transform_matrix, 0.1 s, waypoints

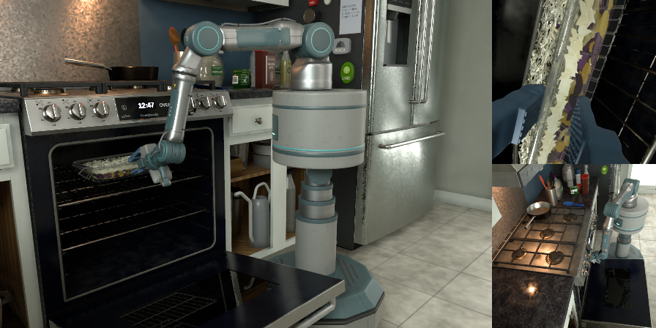R 683 65 367, 67 -64 -38, -28 27 -92, 28. Camera 247 1567 704, 2 -98 -21, -100 -2 -1
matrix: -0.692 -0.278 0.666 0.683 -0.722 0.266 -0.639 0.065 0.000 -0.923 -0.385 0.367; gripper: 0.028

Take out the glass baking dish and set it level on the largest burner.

matrix: -0.693 -0.205 0.691 0.632 -0.721 0.194 -0.665 0.114 0.002 -0.959 -0.283 0.377; gripper: 0.000
